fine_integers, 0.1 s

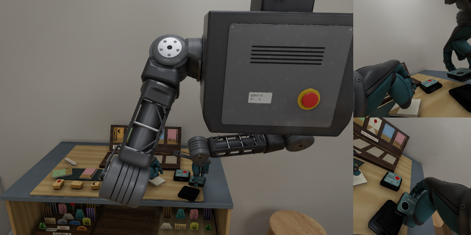R 284 140 66, 1 1 -100, 96 -28 1, 60, tips 15 10 125, 24 86 126, 6 86 125, -10 43 56. L 319 302 71, 45 -51 -74, -78 18 -60, 0, tips 21 -44 80, 17 -48 124, 6 -43 74, -10 -40 66. Base. Camera -620 209 652, 95 3 -33, 4 -100 2
28431,13973,6626,25116,18864,201,6048,1453,1018,12450,2365,8567,12564,637,8565,12506,-1003,4289,5604,31940,30242,7059,-16169,23480,-10974,0,2095,-4404,8040,1722,-4759,12442,597,-4343,7419,-1002,-4034,6618,0,0,0

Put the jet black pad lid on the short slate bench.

31832,10154,6585,24191,19963,697,4602,1567,2816,12288,2255,7640,12543,615,7627,12343,-1003,4338,5612,31952,30230,7036,-16171,23476,-10974,0,2075,-4423,8079,1687,-4752,12478,587,-4363,7414,-998,-4020,6642,22,1,0
